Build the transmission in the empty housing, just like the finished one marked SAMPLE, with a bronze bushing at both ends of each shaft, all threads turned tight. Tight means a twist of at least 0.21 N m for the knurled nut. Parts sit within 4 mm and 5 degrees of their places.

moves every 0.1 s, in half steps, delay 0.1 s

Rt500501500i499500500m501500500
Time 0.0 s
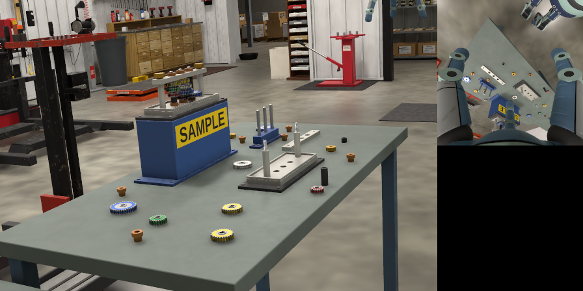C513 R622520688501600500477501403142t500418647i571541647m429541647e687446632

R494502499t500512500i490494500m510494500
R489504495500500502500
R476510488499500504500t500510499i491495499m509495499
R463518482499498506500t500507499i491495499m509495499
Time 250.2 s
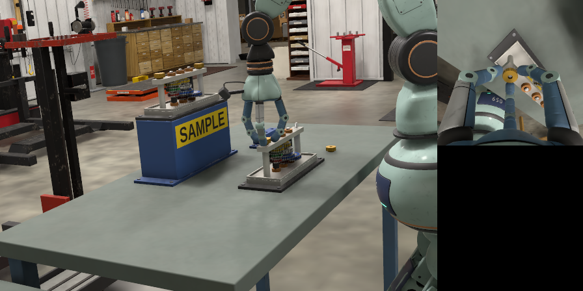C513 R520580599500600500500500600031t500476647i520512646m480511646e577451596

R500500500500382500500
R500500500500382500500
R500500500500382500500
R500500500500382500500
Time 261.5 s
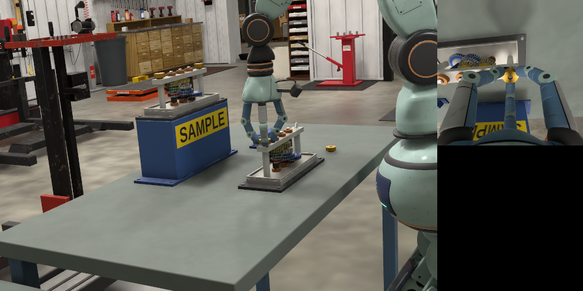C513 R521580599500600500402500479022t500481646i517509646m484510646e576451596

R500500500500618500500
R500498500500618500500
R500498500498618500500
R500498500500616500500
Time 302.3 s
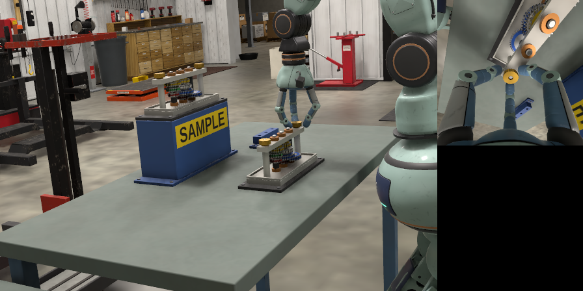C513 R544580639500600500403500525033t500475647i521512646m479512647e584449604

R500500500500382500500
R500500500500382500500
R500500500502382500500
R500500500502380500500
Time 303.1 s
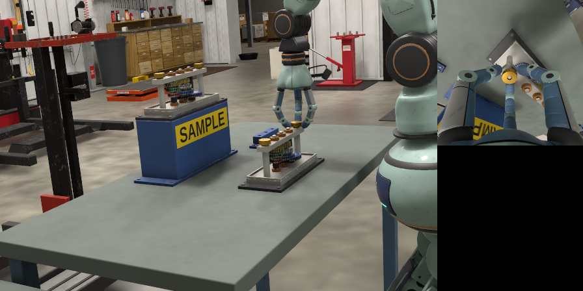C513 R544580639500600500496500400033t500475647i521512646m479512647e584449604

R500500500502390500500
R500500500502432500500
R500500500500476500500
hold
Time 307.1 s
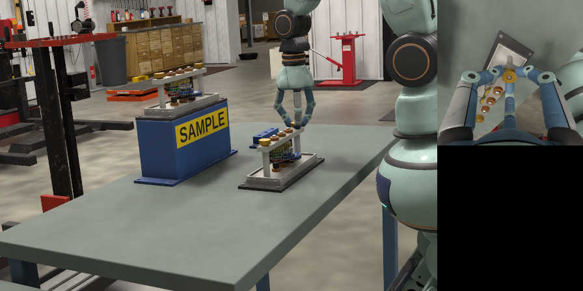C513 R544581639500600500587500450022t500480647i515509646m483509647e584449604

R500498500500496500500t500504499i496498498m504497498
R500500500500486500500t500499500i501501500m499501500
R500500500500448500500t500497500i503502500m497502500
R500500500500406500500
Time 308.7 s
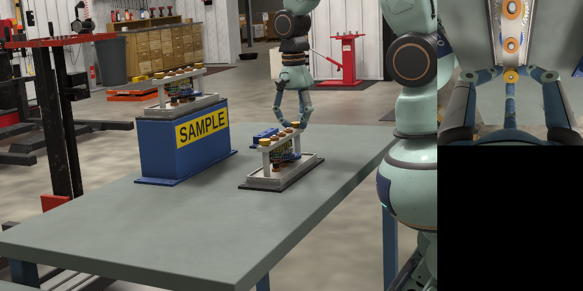C513 R544581639500600500431500572031t500476647i520512646m479512647e584449604

R500500500500382500500
R500500500500382500500
R500500500500382500500
R500500500500380500500
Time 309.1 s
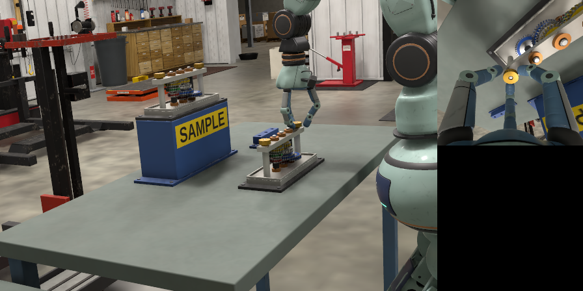C513 R544581639500600500400500492031t500476647i520512646m479512647e584449604

R500500500500382500500
R500500500500382500500
R500500500500382500500
R500500500500382500500
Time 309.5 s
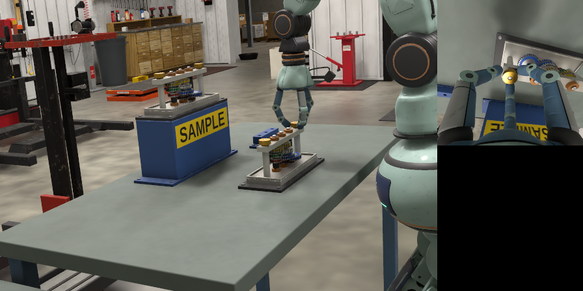C513 R544581639500600500443500418031t500476647i520512646m479512647e584449604

R500500500502380500500
R500500500502382500500
R500500500500382500500
R500500500500390500500
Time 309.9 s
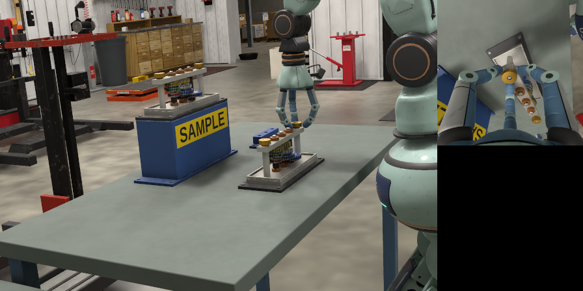C513 R544581639500600500529500404031t500476647i520512646m479512647e584449604

R500500500500430500500
hold
hold
hold
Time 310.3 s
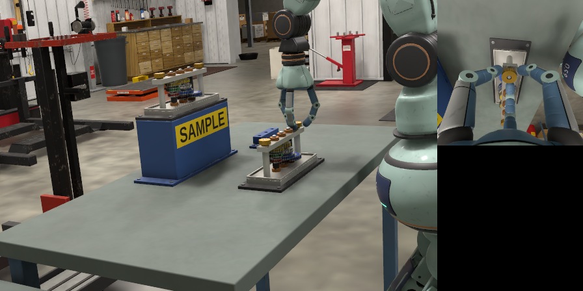C513 R544581639500600500557500418031t500476647i520512646m479512647e584449604

R500500500500502500500t500506500i496498501m505497500
R500500500500506500500
R500500500500510500500t500506500i496498500m505497500
R500500500500522500500t500500499i495497499m501499499
R500502500500560500500t500504498i496498498m504497498
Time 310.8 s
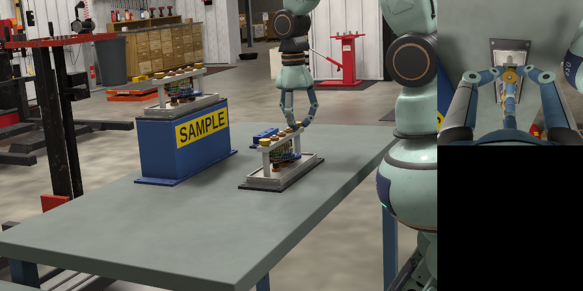C513 R544580639500600500552500414025t500480648i517510647m483511648e584449604

R502502500500598500500t500508497i493496497m508494496
R500500500500614500500t500509497i492496496m509494496
R500500500500618500500t500509497i492495496m509493496
R502500500500618500500
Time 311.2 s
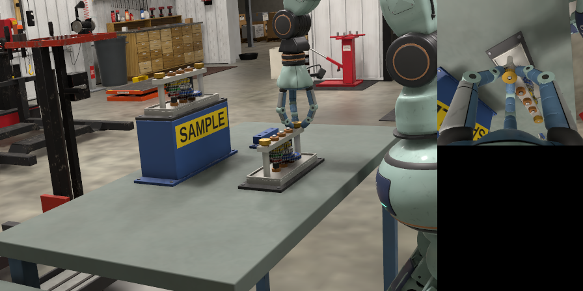C513 R544581639500600500482500402023t500480647i516509647m483511647e584449604

R502500500498620500500
R500500500498620500500i491495496
R500500500500618500500
R500500500500618500500
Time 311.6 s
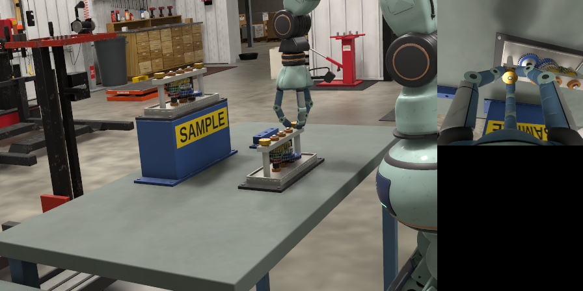C513 R544581639500600500412500452023t500481647i516510647m483511647e584449604

R502500500500620500500
R502500500498618500500
R502500500498620500500m508491496
R502500500500620500500i490497495m506486495
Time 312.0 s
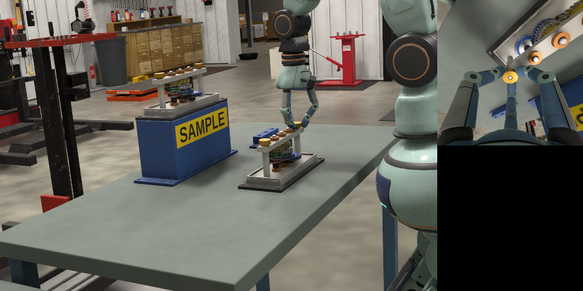C513 R544581639500600500408500538023t500481647i517508647m486515647e584449604

R502500500500620500500
R502500500498622500500i488499495m504486495
R502500500498618500500
R500500500500620500500
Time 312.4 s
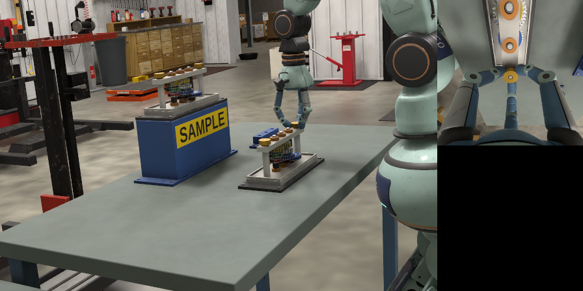C513 R544581639500600500472500596023t500481647i519508647m485511647e584450604

R500500500500612500500t500506497i488500496m505493497
R500500500500568500500i488501497m506497498
R501500502500526500500i486502496m507497497
Rt500507497i486499495m508495496
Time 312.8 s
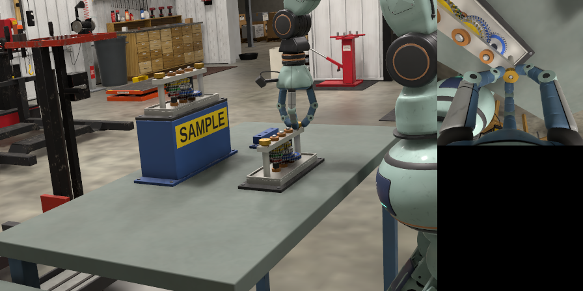C513 R544581639500600500535500594023t500481647i518510647m483508646e584449604

R500500500
Rt500511495i483495492m511493494
Rt500520490i472488483m522487486
Rt500529482i462481470m533481474
Rt500530481i461480468m535480472
hold
Ri461480468
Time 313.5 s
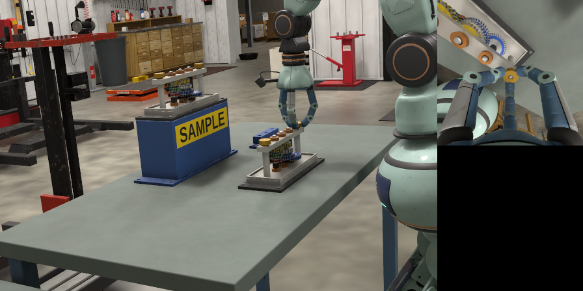C513 R544581639500600500536500593020t500483646i517510647m485508646e584449604

hold
R502500500500502500500
R502500500500512500500
R502500500500522500500
R502500500500528500500
R502500500500530500500
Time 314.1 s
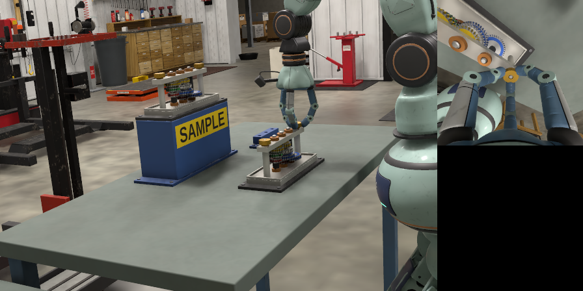C513 R544581639499600500548500588020t500482646i518508647m486510646e584449604

R502500500499528498500i459483468
R502500500499528498500
R502500500500530500500t501530482i457486468m530477474
R504500501500530500500t501530481i456488467m528476474
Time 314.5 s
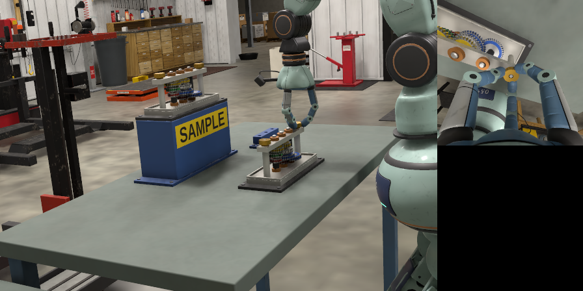C513 R545581639500600500565500576021t500483646i521505647m490512645e584449604

R502500500500530500500
R501500502498528500500t501530481i453491467m525474475
R501500502498518500500t501529482m524472475
Rt501529482i452493467
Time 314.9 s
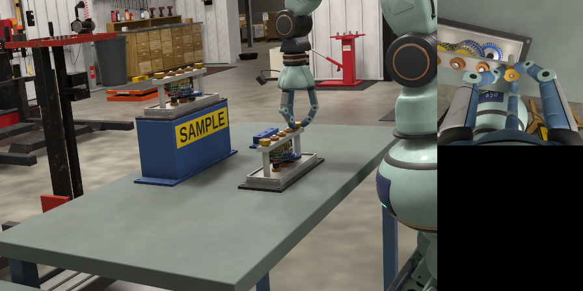C513 R545581638500600500576501564021t500483646i522503646m491513645e584449604

Rt502529481i452493466m524471474
Rt502529482i451494466m526475475
Rt501522488i458492474m523484483
R503498503t500508497i486496495m509495496
R503496503t500499500i501500500m500501500
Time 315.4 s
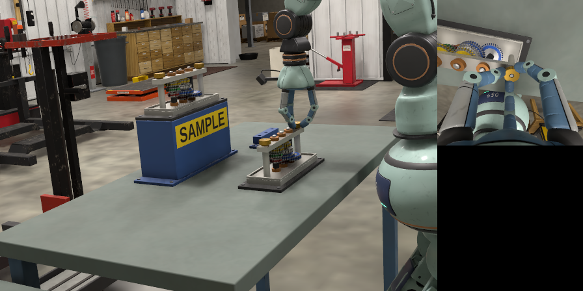C513 R545581638500600500576500564020t500483646i523504647m487506645e584449604

R501490502t500497500i502502500m498502500
R501480504t500496499i503503500m496503500
R501462502t500494499i502506499m491506500
R500442500t500494500i499507500m492505501
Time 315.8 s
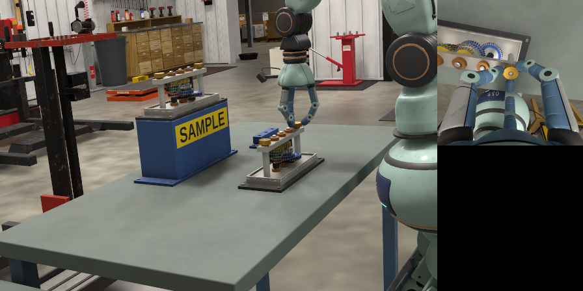C513 R545577639500600500577500563028t500478646i526505647m485509645e588448601

R498424500t500497500i497506500
R500414500i497504500
R500420500
R500436500
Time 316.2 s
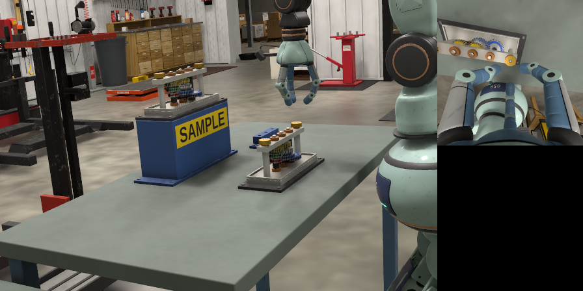C513 R545561639499600500577500563037t500474646i524512647m478513646e599446593

R500460500
R500482500
R500494500
hold
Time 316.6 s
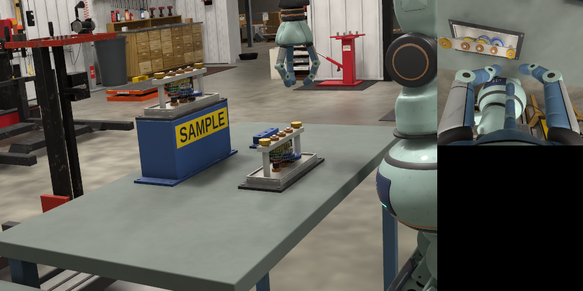C513 R545553639500600500578500563037t500474646i523513647m478513646e602446591

hold
hold
Rt500488501i510506500m489506501
hold
Rt500491500i508505500m491505500
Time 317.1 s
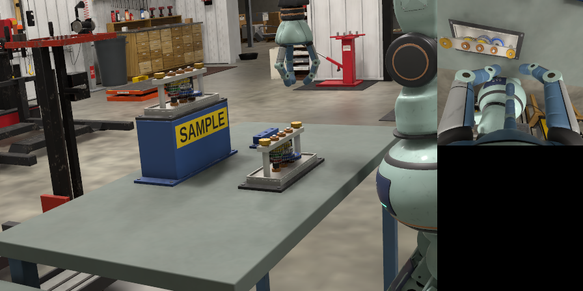C513 R545553639500600500578500563047t500468647i527515647m473516647e601446591

hold
hold
hold
hold
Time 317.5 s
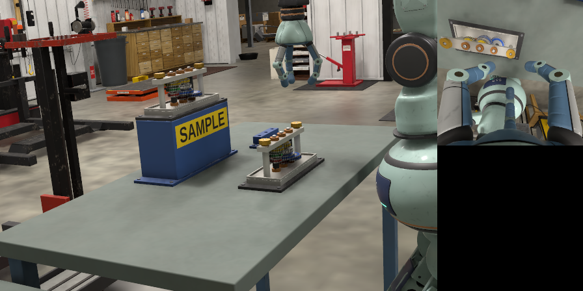C513 R545553639500600500578500563060t500462646i533519647m467519647e601446591

hold
hold
hold
hold
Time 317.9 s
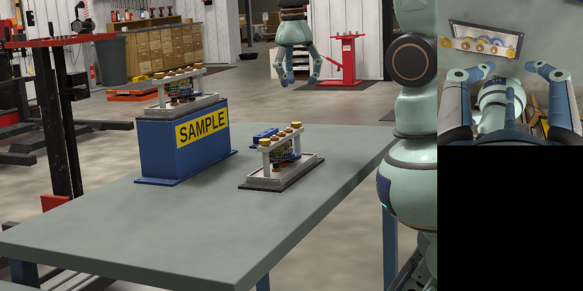C513 R545553639500600500578500563060t500462646i533519647m467519647e601446591

hold
hold
hold
hold
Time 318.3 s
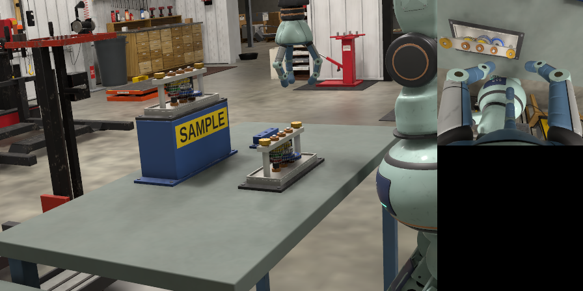C513 R545553639500600500578500563060t500462646i533519647m467519647e601446591

done
